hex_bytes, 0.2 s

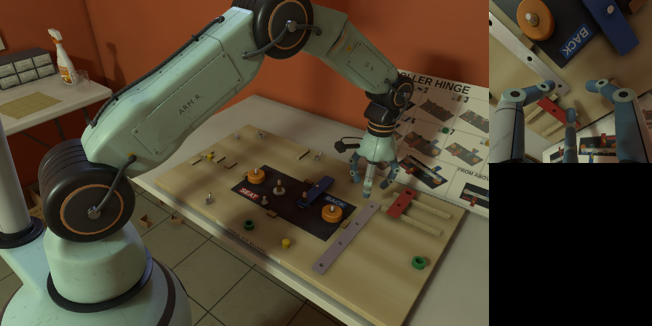R 292 573 710, -2 100 -5, 43 5 90, 55, tips 0 -35 147, 30 18 147, -31 18 147. Base. Camera 650, -2 57 82, 100 4 0

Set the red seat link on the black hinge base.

6F281D8087F57D93939CF800800800800800800800800800800800800
